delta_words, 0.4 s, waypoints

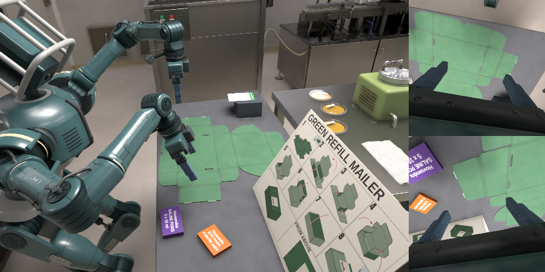R -64 525 662, 35 93 5, -6 -3 100, 110. L -114 432 946, 0 100 0, -6 0 100, 110. Base. Camera 648, -3 55 84, 100 5 0

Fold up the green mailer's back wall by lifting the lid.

R right 1 down 9 near 1 tipaway 0 close 19 L right 5 down 15 away 13 tipleft 1 close 19 B500500500
